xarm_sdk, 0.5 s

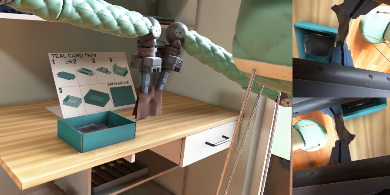R 554 -165 995, 5 34 -94, 99 -12 1, 3. L 564 -90 991, 1 -1 -100, -99 12 -1, 3. Base. Camera -83 670 1221, 62 -74 -25, -75 -65 7
right.set_servo_cartesian([554.0, -165.2, 994.5, 179.7, -19.8, 83.2])
right.set_gripper_position(21)
left.set_servo_cartesian([563.8, -89.6, 991.3, -179.6, -0.3, -97.1])
left.set_gripper_position(23)
base.move(0.0, 0.0, 0.0)

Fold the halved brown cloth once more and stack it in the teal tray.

right.set_servo_cartesian([528.6, -102.7, 989.6, 179.7, -19.8, 83.3])
right.set_gripper_position(0)
left.set_servo_cartesian([538.4, -27.1, 986.6, -179.8, -0.2, -97.2])
left.set_gripper_position(11)
